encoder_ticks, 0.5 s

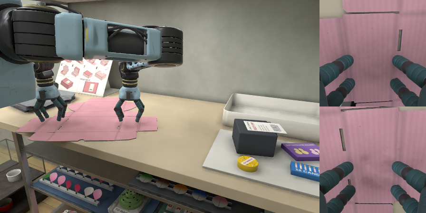R joints 83 43 -100 98 -95 75 -60, 472 -164 885, -2 4 -100, 43 -90 -5, 50, tips 19 -33 131, 19 33 131, -19 34 131, -19 -33 131. L joints 69 50 -92 130 -112 83 17, 334 125 885, 1 -4 -100, 44 -90 4, 50, tips 19 33 131, 19 -33 131, -19 -33 131, -19 33 131. Torso joints 725. Base. Camera -232 -636 1223, 85 40 -33, 43 -90 1
2995,2541,909,3167,967,2898,1366,50,19,-33,131,19,33,131,-19,34,131,-19,-33,131,2835,2619,1003,3528,770,2987,2243,50,19,33,131,19,-33,131,-19,-33,131,-19,33,131,725,0,0,2048

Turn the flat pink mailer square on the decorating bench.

2974,2491,892,3117,933,2885,1356,50,19,-33,131,19,33,131,-19,34,131,-19,-33,131,2812,2586,978,3491,736,2994,2271,50,19,33,131,19,-33,131,-19,-34,132,-19,34,132,725,0,0,2048
